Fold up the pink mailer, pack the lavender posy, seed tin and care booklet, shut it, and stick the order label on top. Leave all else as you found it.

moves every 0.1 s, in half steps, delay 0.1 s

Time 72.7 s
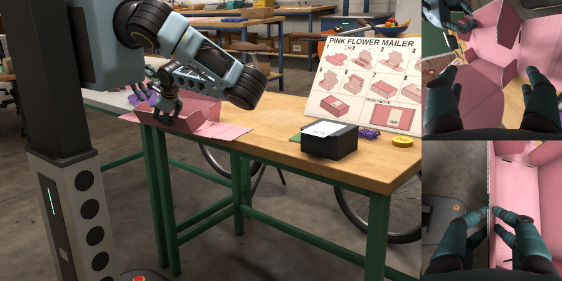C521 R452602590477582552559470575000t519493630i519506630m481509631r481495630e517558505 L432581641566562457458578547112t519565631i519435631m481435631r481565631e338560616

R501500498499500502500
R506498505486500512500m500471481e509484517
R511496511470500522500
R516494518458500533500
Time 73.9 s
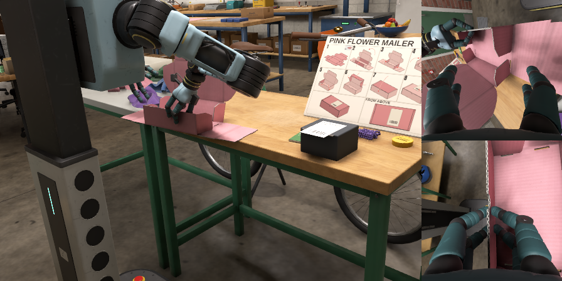C521 R462601591451585520565520574000t519492630i519505630m481508631r481495630e520553510 L428585642566561457457578545112t519566631i519434631m481434631r481566631e337560614

R554500464500512500500 L416580528493492505500
R553500465500512500500 L415584530493492505500
R552500467499512502500 L416586528493492505500
R538502474 L425592524493492505500
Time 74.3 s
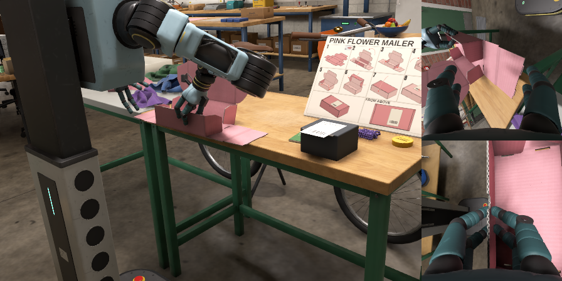C521 R470601586452585524569520569000t519492630i519505630m481508630r481495630e522550501 L415598647567561457453579540112t519566631i519434631m481434631r481566631e334561609

L431598519495492506500
L439606516494494508500
R502500497498502499500 L449604513494494508500
L467578507
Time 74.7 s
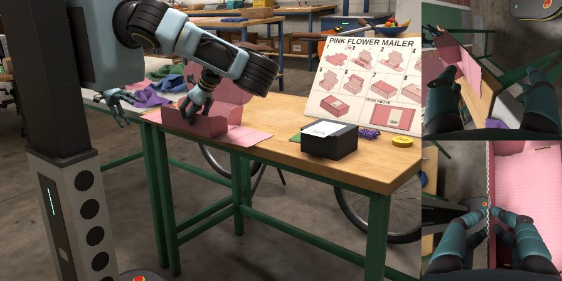C521 R473601584453585524571520568000t519492630i519505630m481508630r481495630e523549499 L405614651567561457450579535112t519566631i519434631m481434631r481566631e335563607

hold
L494516498
hold
Rt500519489i500475484
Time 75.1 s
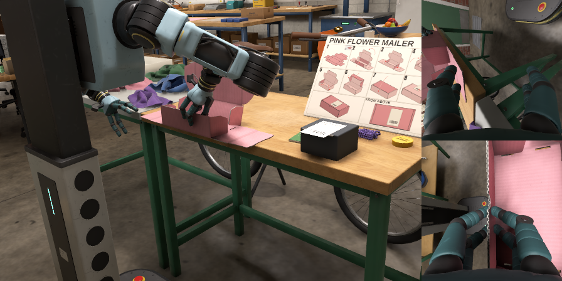C521 R473601585453585524571520567000t519492630i519505630m481508631r481495630e523549499 L403619651566561457448579533112t519566631i519434631m481434631r481566631e336564608

hold
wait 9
L501518493500498500500t500498501i500504501m500503501r500496501
L501536488500496500500t500494502i500509503m500509503r500490503
L506548487t500495500i500505500m500504500r500495500
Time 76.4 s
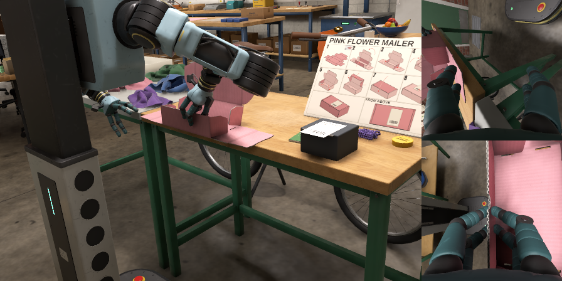C521 R473601585453585524571520567000t518492630i519505630m481508631r481495630e523549499 L403621651566562458448579533112t519565632i519435632m481435632r481565631e337564607

Ri500476485m500470480 L513548487m500503499r500497499
L522540485t500498498i500500498r500499498
L529530480t500497499i500502499m500502499r500497499
L535514472t500496500i500503500m500504500r500496500
